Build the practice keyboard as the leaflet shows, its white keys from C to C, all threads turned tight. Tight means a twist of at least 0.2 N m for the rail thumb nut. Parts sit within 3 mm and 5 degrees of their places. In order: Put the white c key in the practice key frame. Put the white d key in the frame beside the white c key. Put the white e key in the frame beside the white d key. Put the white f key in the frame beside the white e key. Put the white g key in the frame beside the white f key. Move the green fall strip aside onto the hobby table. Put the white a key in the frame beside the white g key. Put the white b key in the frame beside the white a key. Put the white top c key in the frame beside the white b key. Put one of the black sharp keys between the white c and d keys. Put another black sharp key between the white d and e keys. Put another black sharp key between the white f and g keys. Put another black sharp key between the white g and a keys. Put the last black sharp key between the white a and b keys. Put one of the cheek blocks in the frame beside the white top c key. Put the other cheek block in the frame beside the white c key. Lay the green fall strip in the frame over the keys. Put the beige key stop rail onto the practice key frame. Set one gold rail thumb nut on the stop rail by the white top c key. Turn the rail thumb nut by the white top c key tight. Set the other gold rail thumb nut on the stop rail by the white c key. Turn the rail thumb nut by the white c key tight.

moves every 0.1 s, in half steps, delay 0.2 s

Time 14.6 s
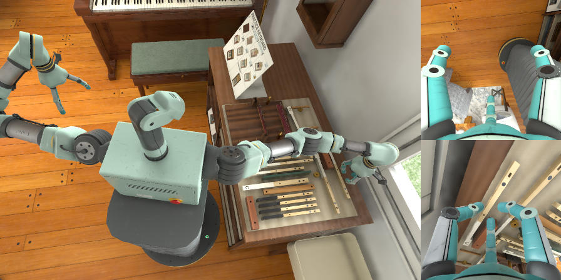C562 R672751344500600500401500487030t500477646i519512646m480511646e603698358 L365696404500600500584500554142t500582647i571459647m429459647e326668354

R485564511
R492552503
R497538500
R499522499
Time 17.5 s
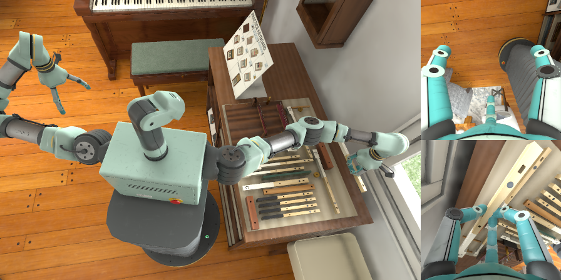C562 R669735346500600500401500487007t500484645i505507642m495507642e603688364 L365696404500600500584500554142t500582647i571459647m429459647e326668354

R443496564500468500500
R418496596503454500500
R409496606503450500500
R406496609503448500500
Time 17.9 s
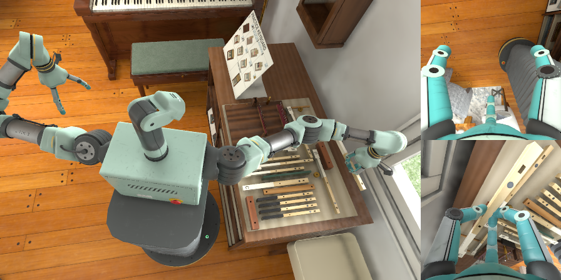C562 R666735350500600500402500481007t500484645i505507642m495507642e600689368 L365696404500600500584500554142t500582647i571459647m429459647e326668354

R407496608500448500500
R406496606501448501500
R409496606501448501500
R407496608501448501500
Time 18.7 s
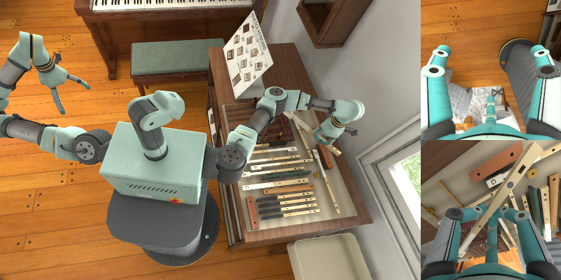C562 R637735386499600502429501429007t500484645i505507642m495507642e568686400 L365696404500600500584500554142t500582647i571459647m429459647e326668354

R410498608501450501500
R410498608501448501500
R409498609501448501500
R409498609503448503500
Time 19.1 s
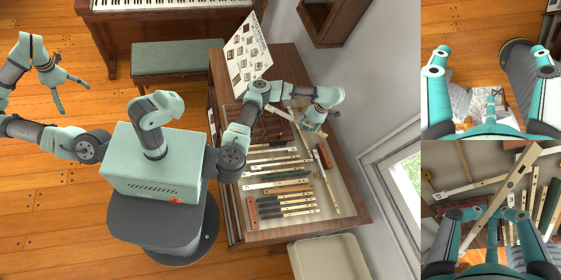C562 R624735401499600502448501415007t500484645i505507642m495507642e556685406 L365696404500600500584500554142t500582647i571459647m429459647e326668354

R409498609503448503500
R410498608503448503500
R409498606501448501500
R410498608501448501500
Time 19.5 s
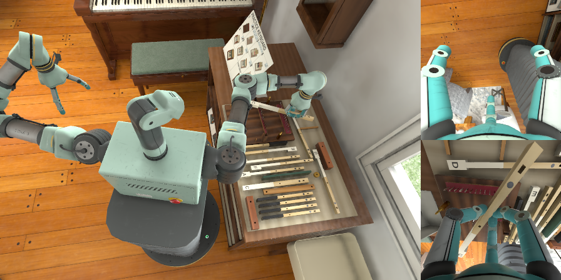C562 R610735419497600503474502404007t500484645i505507642m495507642e543683410 L365696404500600500584500554142t500582647i571459647m429459647e326668354

R412500606501450501500
R426518590501458501500
R443540567501468501500
R466564539501480501500
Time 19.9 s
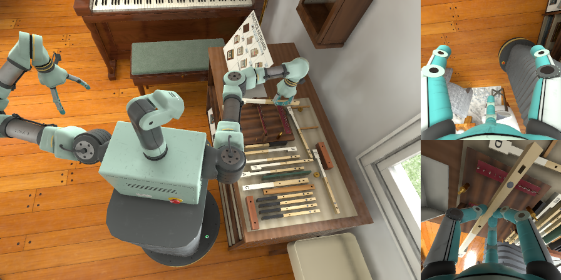C562 R596735436496600502502502400007t500484645i505507642m495507642e533682412 L365696404500600500584500554142t500582647i571459647m429459647e326668354

R483574519
R495558506
hold
hold
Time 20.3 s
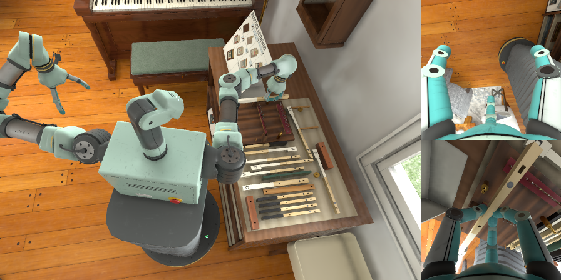C562 R589743445495600501516502401007t500484645i505507642m495507642e530687412 L365696404500600500584500554142t500582647i571459647m429459647e326668354

R501500496
hold
hold
hold
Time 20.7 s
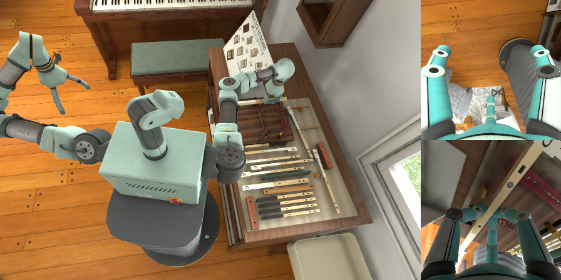C562 R589747445495600502516503401007t500484645i505507642m495507642e530690411 L365696404500600500584500554142t500582647i571459647m429459647e326668354

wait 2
R503498497
R505498497
hold
R503498497
hold
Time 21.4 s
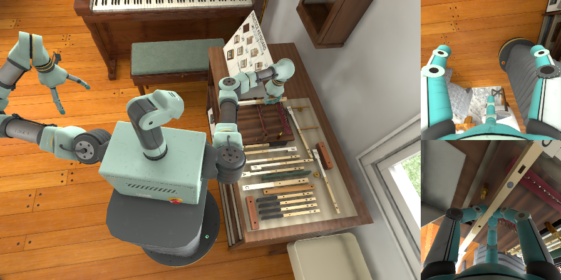C562 R589747445495600502516503401007t500484645i505507642m495507642e530690411 L365696404500600500584500554142t500582647i571459647m429459647e326668354

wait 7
R503500497
R503504497499502501500
R503508497
R500510497
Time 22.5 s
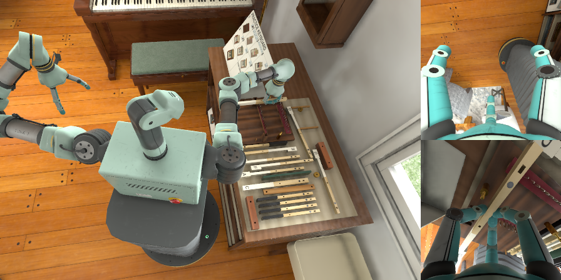C562 R589748445495600502516503401007t500484645i505507642m495507642e530690411 L365696404500600500584500554142t500582647i571459647m429459647e326668354

R500512497500502500500
R500516497
R500522497
R500528497
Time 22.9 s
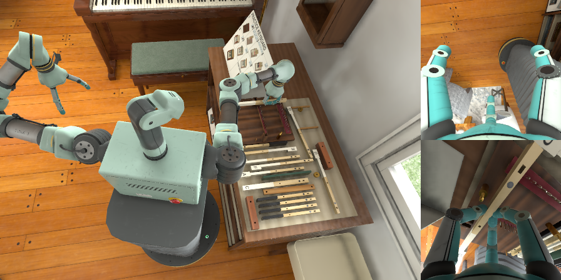C562 R589750445495600501515502401007t500484645i505507642m495507642e530692411 L365696404500600500584500554142t500582647i571459647m429459647e326668354

R501532499
R503532497
R503524497
R503512497500500500500
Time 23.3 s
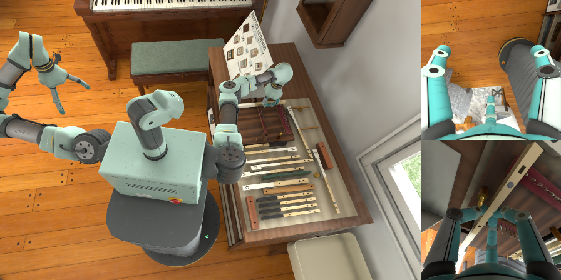C562 R589754445495600501515502401007t500484645i505507642m495507642e530694410 L365696404500600500584500554142t500582647i571459647m429459647e326668354

hold
hold
hold
R500498497t500513494i489491492m511491492
Rt500501500i499500500m501500500
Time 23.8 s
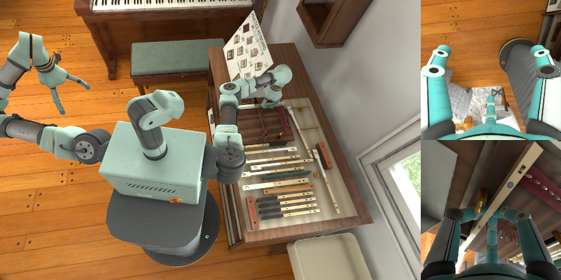C562 R589757445495600501515502401007t500484645i505507642m495507642e531697409 L365696404500600500584500554142t500582647i571459647m429459647e326668354

Rt500499500i501501500m499501500
Rt500498500i502501500m498501500
Rt500498499
hold
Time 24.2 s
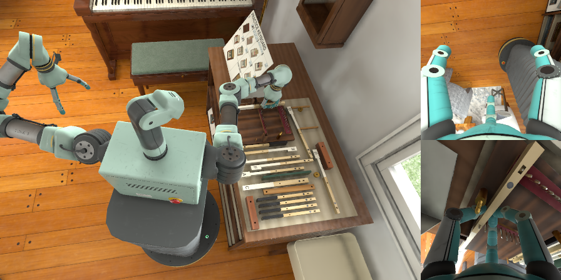C562 R589757445495600501515502401011t500482646i507509643m493509643e531697409 L365696404500600500584500554142t500582647i571459647m429459647e326668354

hold
Ri501500500
Rt500502500
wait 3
R503456497
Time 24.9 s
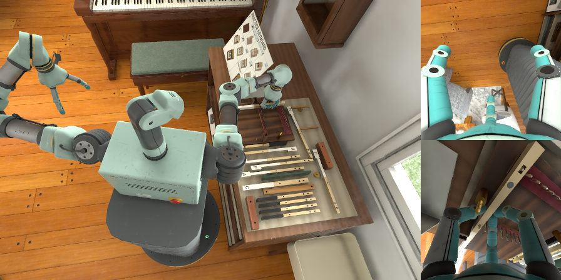C562 R589757445495600501515502401013t500482645i508509643m492509643e531697409 L365696404500600500584500554142t500582647i571459647m429459647e326668354

R504418496500502500500t500500499i501500500m498501500
R515394484500512500500
R529400467500526500500t500498500i504501501m495502501
R553430443499548499500t500497502i507502503m493502503
R572460425499568499500t500496502i508502503m492501503
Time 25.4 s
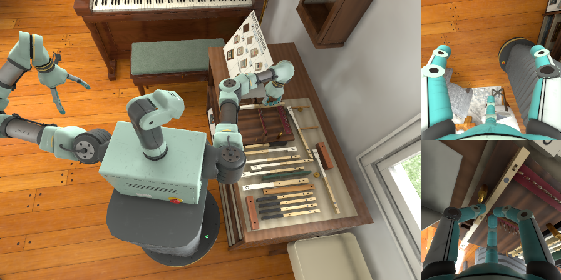C562 R590748444495600501514502401014t500482644i509509643m491509643e530691411 L365696404500600500584500554142t500582647i571459647m429459647e326668354

R584482411499580499500i507501502m494501502e550516491
R589494405499586499500i505501501m496501501
R589502402497588497500i503501501m497501501
R590508404497588497500t500499500
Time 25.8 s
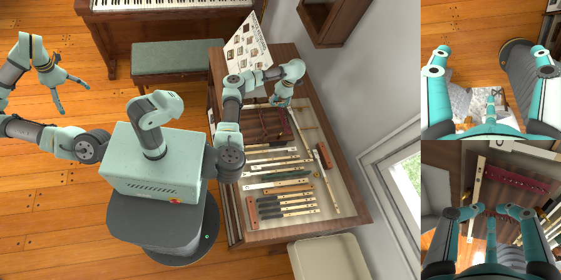C562 R599739435497600502483502401026t500478646i517511645m483511646e535687411 L365696404500600500584500554142t500582647i571459647m429459647e326668354

R589520402497586497500
R590528404499584499500
R589534405499582499500
R585536410497580500500
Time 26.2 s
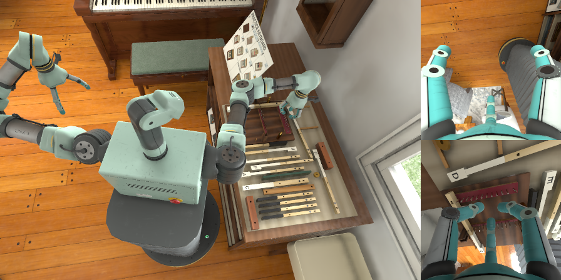C562 R612740420499600502440501420030t500477646i519512646m480512646e545692408 L365696404500600500584500554142t500582647i571459647m429459647e326668354

R578534417497576500500
R569530425497570500500
R554522441499554499500
R538516457499538499500
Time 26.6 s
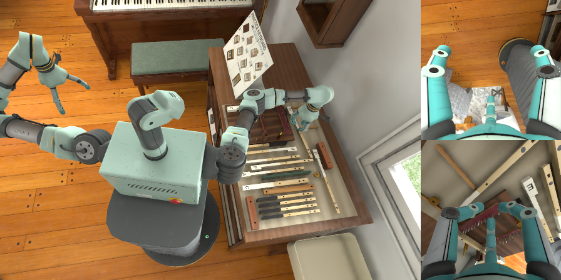C562 R627747404499600501410500457030t500477646i519512646m480512646e560701401 L365696404500600500584500554142t500582647i571459647m429459647e326668354

R523508475499522499500
hold
hold
hold
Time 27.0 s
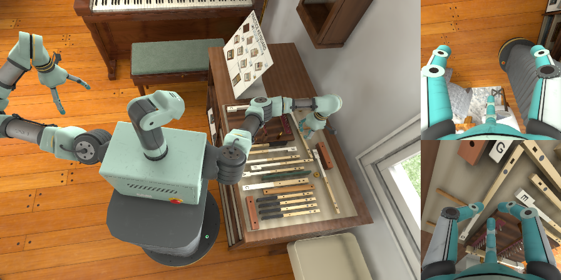C562 R633750398500600500403500476030t500477646i519512646m480512646e564703397 L365696404500600500584500554142t500582647i571459647m429459647e326668354

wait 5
R499498499
hold
R499498499
hold
hold
R499530499
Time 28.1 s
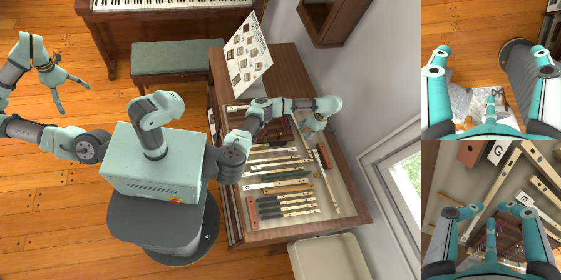C562 R633750398500600499402500478030t500477646i519512646m480512646e565704397 L365696404500600500584500554142t500582647i571459647m429459647e326668354

R499562499
R499578499
R500572497
R500554497
R501540496
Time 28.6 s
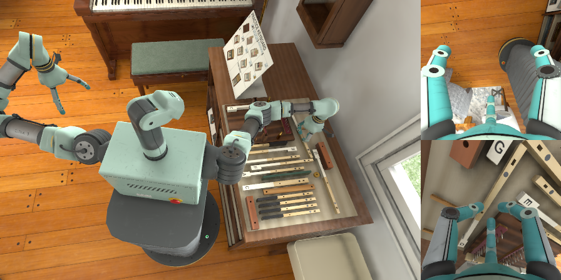C562 R633757398500600499402500478030t500477646i519512646m480512646e564709395 L365696404500600500584500554142t500582647i571459647m429459647e326668354

hold
R500510497503500500500
hold
hold
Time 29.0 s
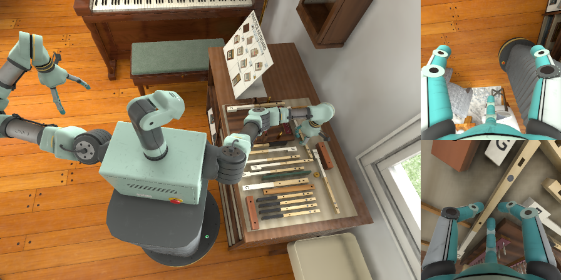C562 R633764398500600499402500478030t500477646i519512646m480512646e564714392 L365696404500600500584500554142t500582647i571459647m429459647e326668354

hold
Rt500504500i497498500m503498500
Rt500511500i490494500m510494500
R501498499t500511500
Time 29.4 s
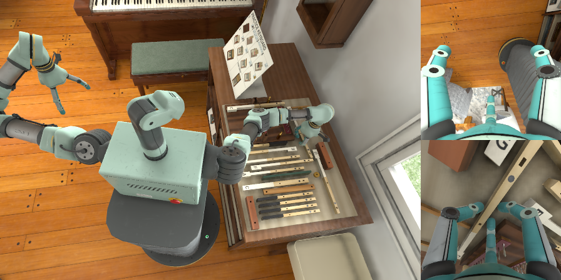C562 R633765398500600500402500478030t500477646i519512646m480512646e564715392 L365696404500600500584500554142t500582647i571459647m429459647e326668354

Rt500504497i494496496m506496496
Rt500512492i485490488m515490488
Rt500521485i477484479m523484479
Rt500523485i480485483m520485483
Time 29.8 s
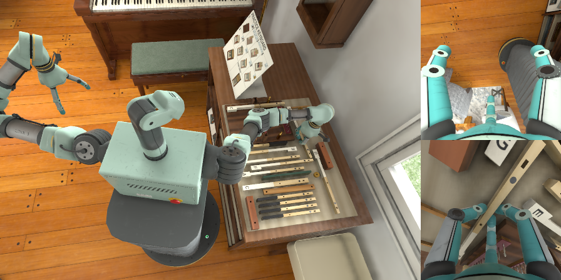C562 R633765398500600500402500478014t500483646i511508645m489508645e564715392 L365696404500600500584500554142t500582647i571459647m429459647e326668354

R500490497t500526485i483484486m518484486
R500478497t500524486i480484483m521484483e503494503
R499448499
R500420500m521484482
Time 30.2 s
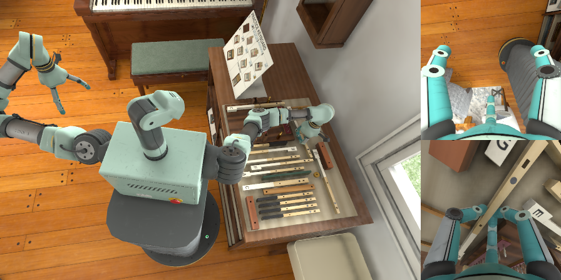C562 R633765398500600500402500478007t500484645i505507642m494507642e564715392 L365696404500600500584500554142t500582647i571459647m429459647e326668354

R500394500
R500384497
R500378497
R500384497
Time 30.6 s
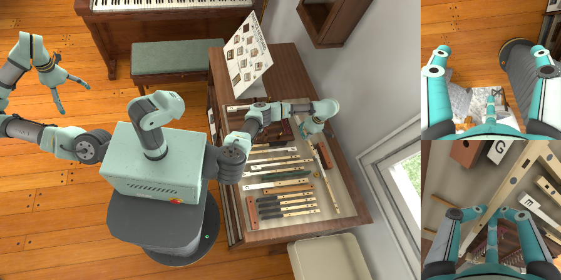C562 R633753398500600500402500478007t500484645i505507642m495507642e564709395 L365696404500600500584500554142t500582647i571459647m429459647e326668354

R500412497
hold
hold
hold
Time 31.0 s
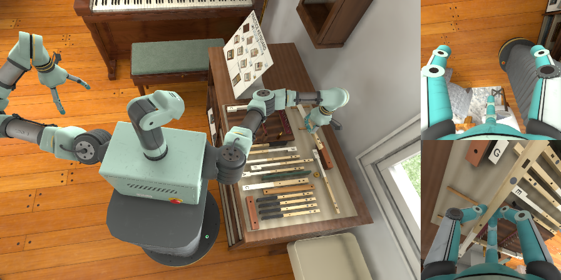C562 R633737398500600500402500478007t500484645i505507642m495507642e565694400 L365696404500600500584500554142t500582647i571459647m429459647e326668354

hold
hold
R473496522500474500500
R447496544501448499500
R423498566503426500500
